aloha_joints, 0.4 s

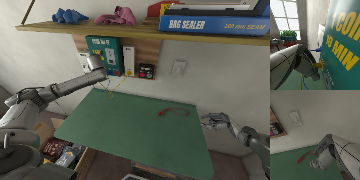R joints 12 95 -54 137 -22 -26 160, 471 -271 213, 25 70 -67, 94 -34 0, 15, tips 15 29 134, 16 73 135, 7 47 80, -11 43 71. L joints 42 62 -40 112 24 -106 145, 686 448 278, 61 1 -80, 5 -100 3, 3, tips 17 -36 121, 20 -63 122, 7 -48 68, -11 -47 60. Torso joints 786. Base. Head 13 42. Camera 130 18 671, 72 17 -67, 23 -97 0
[0.733, 1.074, -0.699, 1.948, 0.424, -1.844, 2.539, 0.03, 0.017, -0.036, 0.121, 0.020, -0.063, 0.122, 0.007, -0.048, 0.068, -0.011, -0.047, 0.060, 0.214, 1.665, -0.950, 2.393, -0.376, -0.461, 2.789, 0.14, 0.015, 0.029, 0.134, 0.016, 0.073, 0.135, 0.007, 0.047, 0.080, -0.011, 0.043, 0.071, 0.786, 0.000, 0.000, 0.000, 0.227, 0.734]

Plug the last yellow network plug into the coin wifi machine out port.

[0.754, 1.057, -0.711, 1.905, 0.419, -1.825, 2.527, 0.00, 0.019, -0.057, 0.113, 0.023, -0.043, 0.111, 0.007, -0.048, 0.068, -0.011, -0.047, 0.060, 0.225, 1.659, -0.958, 2.389, -0.364, -0.460, 2.778, 0.14, 0.015, 0.029, 0.134, 0.016, 0.072, 0.135, 0.007, 0.047, 0.080, -0.011, 0.044, 0.071, 0.786, 0.000, 0.000, 0.000, 0.226, 0.734]
